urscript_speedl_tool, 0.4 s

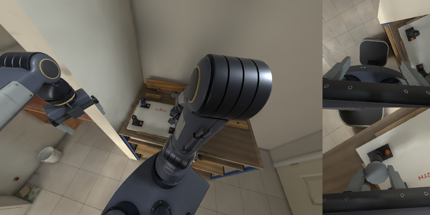R 106 586 326, 1 100 0, -80 1 59, 49. L -285 360 214, 0 100 0, 69 0 73, 110. Base. Head -46 52. Camera 726, 0 79 61, 100 0 0

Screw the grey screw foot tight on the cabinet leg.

speedl(in_tool([0.000, 0.000, 0.001, -0.01, 0.00, 2.23]), a=5) # right
rq_move(156) # right
speedl(in_tool([0.000, 0.000, 0.000, 0.00, 0.00, 0.00]), a=5) # left
rq_move(0) # left
set_base([0.000, 0.000, 0.000])
set_head([0.00, 0.00])
